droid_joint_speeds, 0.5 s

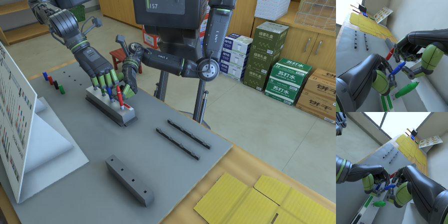R joints 76 43 -78 102 92 -59 -16, 468 -83 940, -4 1 -100, 33 95 0, 7, tips 18 31 107, 18 63 108, 7 44 74, -10 40 66, -22 39 59. L joints 25 0 -70 100 -47 -90 146, 469 -84 898, 78 -48 -39, -52 -85 0, 1, tips 18 -35 106, 19 -56 108, 7 -45 62, -11 -43 56, -22 -41 51. Torso joints 414. Base. Camera 981 314 1361, -71 -26 -66, -32 95 -3

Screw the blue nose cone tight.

[0.06, -0.56, 0.06, -0.94, 0.72, -1.09, -2.15, 0.93, 0.000, 0.000, 0.000, 0.000, -0.006, 0.000, 0.000, 0.000, 0.000, 0.000, 0.000, 0.000, 0.000, 0.000, 0.000, 0.00, 0.00, 0.00, 0.00, 0.00, 0.00, 0.00, 1.00, 0.000, 0.000, 0.000, 0.000, 0.000, 0.000, 0.000, 0.000, 0.000, 0.000, 0.000, 0.000, 0.000, 0.000, 0.000, 0.000, 0.000, 0.000, 0.000]
